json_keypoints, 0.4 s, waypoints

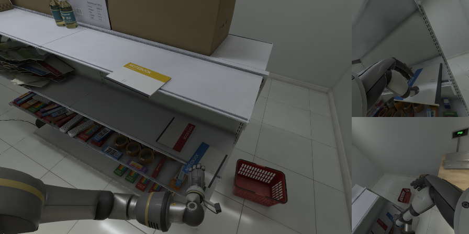R 388 -63 1536, 34 80 -49, 81 -51 -28, 81, tips 13 -10 103, 18 89 104, 3 90 105, -11 90 102, -24 88 86. L 591 278 999, 47 43 -77, -21 -80 -57, 26, tips 12 -20 104, 18 -58 105, 3 -59 105, -10 -59 102, -23 -61 92. Camera 340 -22 1691, 25 67 -70, 95 -30 5
{"right": {"points": [347.1, -159.0, 1594.2, 347.2, -36.7, 1549.7, 428.9, -88.3, 1521.8], "thumb": [12.5, -10.4, 103.3], "index": [17.8, 89.0, 104.3], "middle": [3.3, 89.6, 105.3], "ring": [-10.6, 89.9, 102.2], "little": [-23.7, 87.8, 85.8]}, "left": {"points": [534.8, 226.2, 1091.7, 586.0, 259.1, 985.7, 595.6, 295.9, 1011.8], "thumb": [12.4, -19.8, 104.3], "index": [17.6, -58.3, 105.3], "middle": [3.5, -58.6, 105.3], "ring": [-10.5, -59.2, 102.2], "little": [-23.2, -61.2, 91.7]}}

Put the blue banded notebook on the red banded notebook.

{"right": {"points": [347.1, -159.1, 1594.2, 347.2, -36.8, 1549.8, 429.0, -88.4, 1521.9]}, "left": {"points": [488.7, 173.7, 1037.8, 549.7, 249.3, 963.6, 559.9, 267.3, 1004.7], "thumb": [12.6, -19.8, 104.3], "index": [17.6, -58.4, 105.3], "ring": [-10.4, -58.4, 102.4], "little": [-23.2, -61.0, 91.7]}}
